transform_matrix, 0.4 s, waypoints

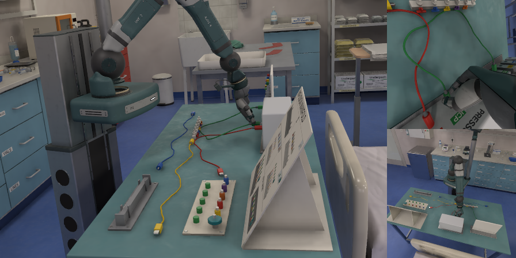R 462 288 64, 59 -29 -75, -35 75 -57, 3, tips 17 34 124, 16 60 125, 7 45 62. Base. Camera 1035 -1273 554, -45 85 -29, 89 44 -8
matrix: -0.727 -0.352 0.590 0.462 -0.599 0.745 -0.294 0.288 -0.336 -0.566 -0.752 0.064; gripper: 0.003; thumb: 0.017 0.034 0.124; index: 0.016 0.060 0.125; middle: 0.007 0.045 0.062
base: 0.000 0.000 0.000

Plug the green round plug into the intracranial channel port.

matrix: -0.726 -0.350 0.591 0.471 -0.599 0.745 -0.294 0.290 -0.338 -0.568 -0.751 0.065; gripper: 0.000; thumb: 0.018 0.046 0.120; index: 0.017 0.049 0.121; middle: 0.006 0.045 0.062
